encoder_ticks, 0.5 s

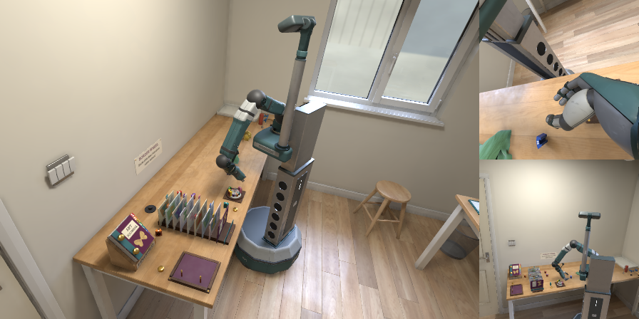R joints -88 55 95 70 -72, 101 338 95, 54 -68 -49, -77 -17 -62, 33, tips 15 23 124, 21 71 125, 4 71 125. Torso joints 701. Base. Camera -641 1326 967, 51 -67 -53, -76 -65 9
1051,2676,3127,2847,1230,33,15,23,124,21,71,125,4,71,125,701,0,0,2048

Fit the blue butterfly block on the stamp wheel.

1114,2645,3189,2774,1610,34,15,23,124,21,71,125,4,72,125,701,0,0,2048
